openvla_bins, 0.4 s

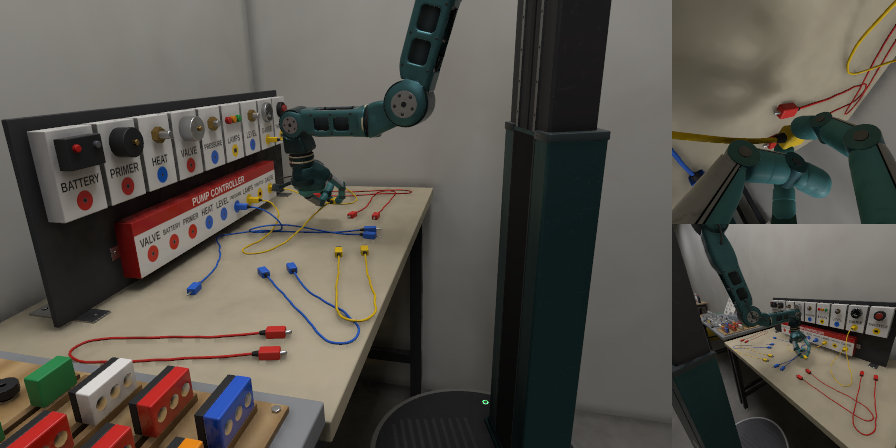R -10 -58 1226, 46 48 75, 39 -86 32, 23, tips 0 27 114, 14 8 150, -14 8 150. Base. Camera 372, -5 -95 -30

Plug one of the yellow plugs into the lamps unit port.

128 126 127 128 128 128 13 128 128 128 128 128 128 128 128 128 128 128 128
